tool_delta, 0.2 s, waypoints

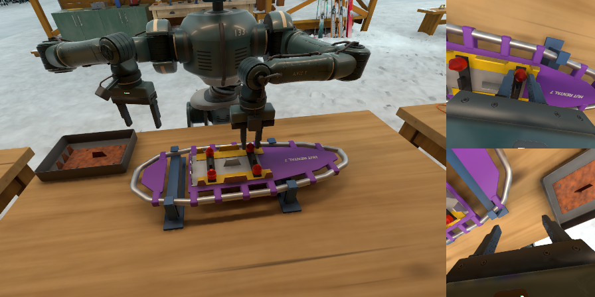R -254 340 546, 1 100 0, -98 1 18, 85. L 62 395 492, 0 100 0, 100 0 8, 28. Base. Camera 501, -3 64 77, 100 4 0

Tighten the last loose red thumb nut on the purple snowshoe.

R500500500 L500500500499500444500 B500500500
